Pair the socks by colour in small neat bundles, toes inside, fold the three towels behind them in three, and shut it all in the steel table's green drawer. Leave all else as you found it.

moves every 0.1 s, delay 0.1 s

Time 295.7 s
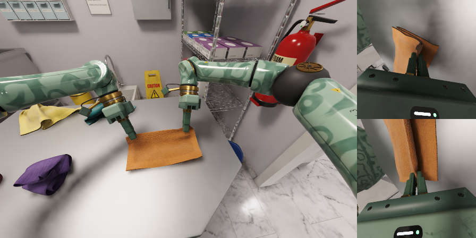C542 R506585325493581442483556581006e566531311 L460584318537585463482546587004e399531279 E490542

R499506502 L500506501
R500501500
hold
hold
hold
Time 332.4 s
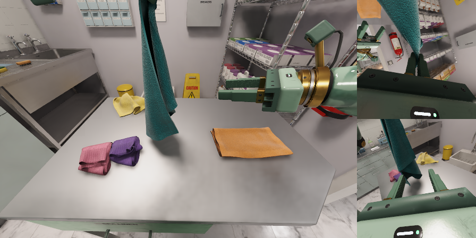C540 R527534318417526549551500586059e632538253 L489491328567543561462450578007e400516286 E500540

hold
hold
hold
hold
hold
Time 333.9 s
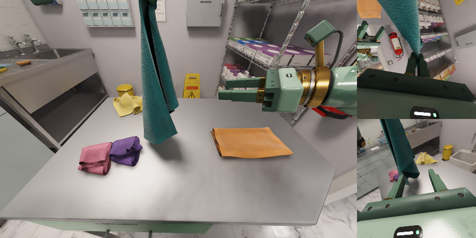C540 R527534318417526549551500586059e632538253 L489491328567543561462450578007e400516286 E500540

hold
hold
hold
hold
hold
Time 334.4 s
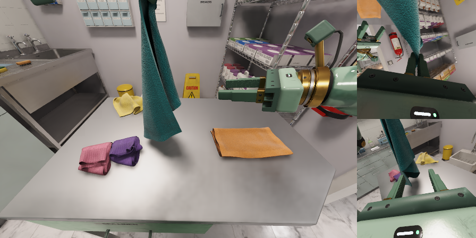C540 R527534318417526549551500586059e632538253 L489491328567543561462450578007e400516286 E500540

hold
hold
hold
hold
hold
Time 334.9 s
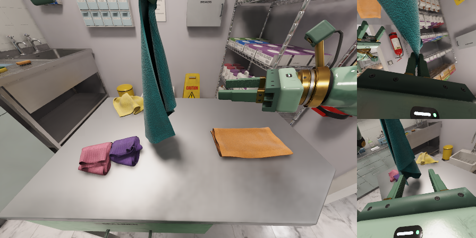C540 R527534318417526549551500586059e632538253 L489491328567543561462450578007e400516286 E500540

hold
hold
hold
hold
hold
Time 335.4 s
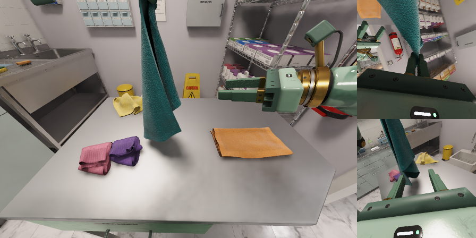C540 R527534318417526549551500586059e632538253 L489491328567543561462450578007e400516286 E500540

hold
hold
hold
hold
hold
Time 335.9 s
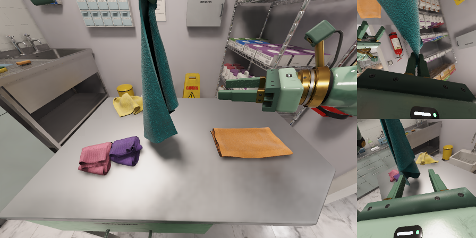C540 R527534318417526549551500586059e632538253 L489491328567543561462450578007e400516286 E500540

hold
hold
hold
hold
hold
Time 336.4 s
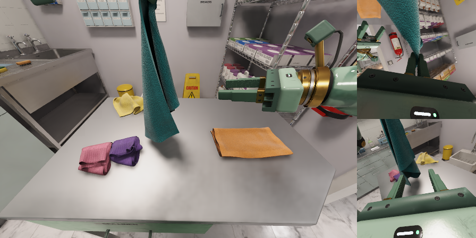C540 R527534318417526549551500586059e632538253 L489491328567543561462450578007e400516286 E500540

hold
hold
hold
hold
hold
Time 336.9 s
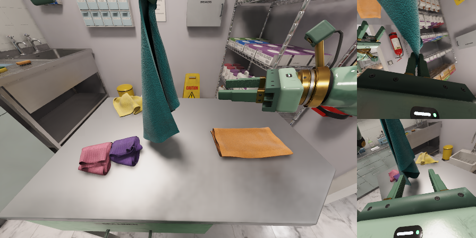C540 R527534318417526549551500586059e632538253 L489491328567543561462450578007e400516286 E500540

hold
hold
hold
hold
hold
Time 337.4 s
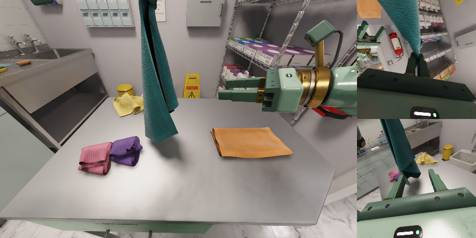C540 R527534318417526549551500586059e632538253 L489491328567543561462450578007e400516286 E500540

hold
hold
hold
hold
hold
hold
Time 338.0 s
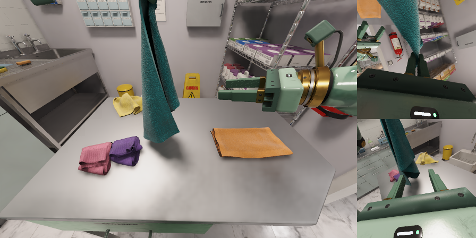C540 R527534318417526549551500586059e632538253 L489491328567543561462450578007e400516286 E500540

hold
hold
hold
hold
hold
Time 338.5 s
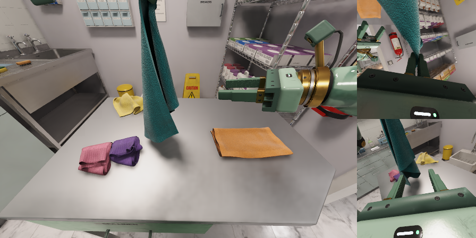C540 R527534318417526549551500586059e632538253 L489491328567543561462450578007e400516286 E500540

R499500499500498500500 L500499498499503499500
R499500499500496500500 L501499497499507499500
R499501499501494500500 L501499496500510500500
R499501499501492501500 L502498495500512500500
R499501499500492501500 L503498495500513499500
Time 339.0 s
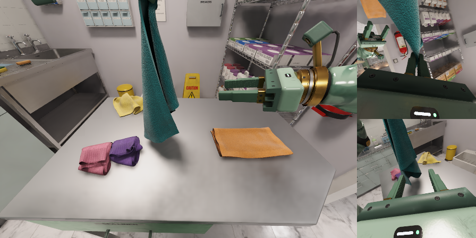C540 R527534317414526544545500589059e632539254 L489491327573544553470451582007e400518287 E500540

R499500499500492501497e498502504 L503499495500513499500
R499501499500492501497 L502499495500513500500
R499500499500492501500 L501498494500514500500
R499501498500492501500 L501498494500514500500
R499500498501492501500 L501499494500513500500
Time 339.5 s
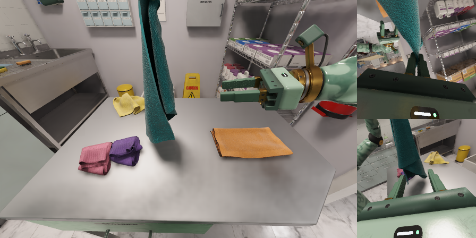C540 R526534317408524531532501595056e631541256 L490490324584543534490451587006e401522289 E500540

R499501499501492501500 L502499494500513500500
R499501498500492501500 L502499494500513500500
R499501498500492501500 L501498494500514500500
R500500499500492501497 L500498494500514500500
R499500499500492501500 L501499494500513500500
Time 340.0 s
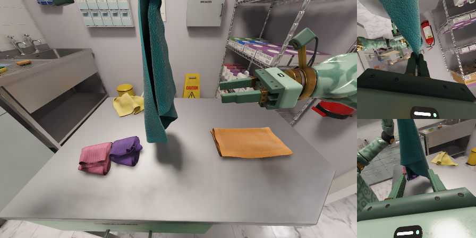C540 R526535316404522517517501598056e629545259 L491489322589543513511451586006e405524292 E500540

R499501498500492501500 L501499494500513500500
R500501498501492501500 L500499494500513500500
R500501498501492501500 L500498494500513500500
R500500498500491501500 L500499494500513500500
R499500498500491501497 L501499494500513500500
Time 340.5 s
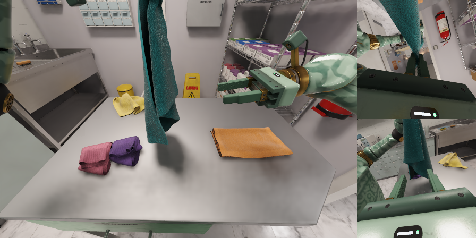C540 R526536316402520503503500600053e627547263 L491489319590543492531451581006e410524294 E500540

R499500498500492501500 L500498494500513500500
R500501498500492501500 L500498493500514500500e529507510
R500501498500493501500 L500498493500512500500e545516515
R500501499500494501500 L501501498500508500500e550518514
R500500499500495500500 L501501501e534511507
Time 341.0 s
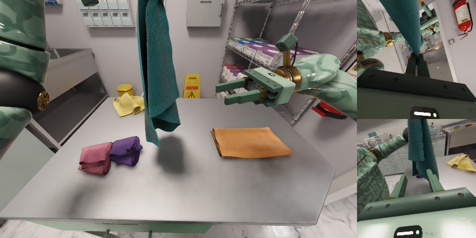C540 R525536315402518489488500599050e623549268 L491489316586543472548450572006e423526298 E500540

R500499499501496500500 L500500501e515504502
L499499499500500500500
R500500499500499500500
R500500499
hold
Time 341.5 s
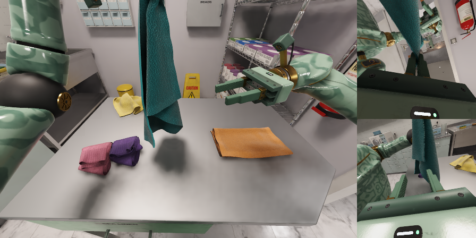C540 R526536315403518484483500599050e622550270 L491489317585543471549450571006e432529300 E500540

hold
hold
hold
hold
L500499499
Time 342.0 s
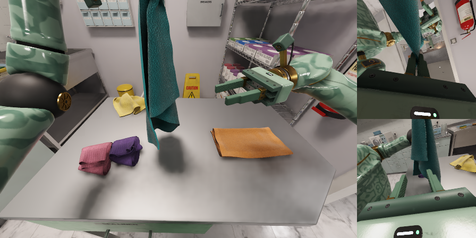C540 R526536315403518484483500599050e621550270 L491489317585543471549450571006e432529300 E500540

hold
hold
hold
hold
hold
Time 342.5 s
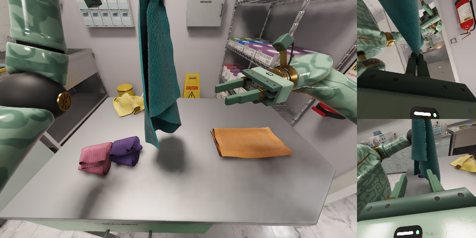C540 R526536315403518484483500599050e622550270 L491489317586543471549450571006e432529300 E500540

hold
hold
hold
hold
hold
